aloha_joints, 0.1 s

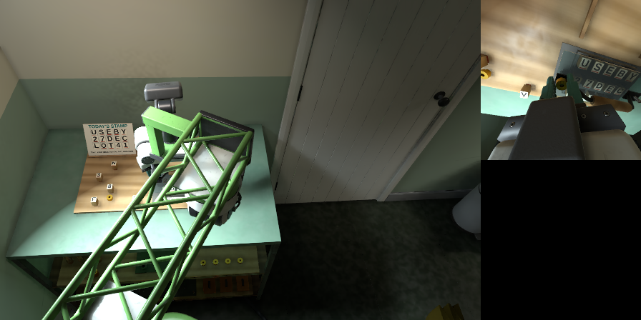R joints -3 62 -98 125 63 -100 73, 529 373 88, 0 0 -100, 82 -57 0, 25. Torso joints 499. Base. Camera -98 -224 1266, 57 21 -79, 41 -91 6
[-0.057, 1.089, -1.710, 2.189, 1.095, -1.742, 1.273, 0.26, 0.499, 0.000, 0.000, 0.000]

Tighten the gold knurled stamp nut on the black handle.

[-0.067, 1.139, -1.743, 2.192, 1.120, -1.690, 0.986, 0.40, 0.499, 0.000, 0.000, 0.000]
